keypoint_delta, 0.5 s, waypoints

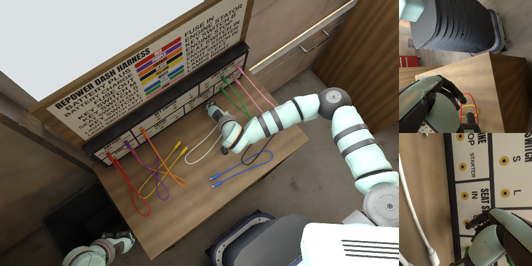R 67 1029 420, 25 79 56, -80 -16 58, 49, tips 13 -3 104, 12 82 105, 6 36 62. L -237 931 3, -38 80 47, -91 -42 -2, 10, tips 14 -23 90, 14 -56 91, 5 -36 63. Base. Camera 1075, 0 95 31, 100 0 0

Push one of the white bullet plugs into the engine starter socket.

R497522496496500504502501498t500501500m500501499 L500500500500500500500500500t500500500i499500500m500500500 B500500500
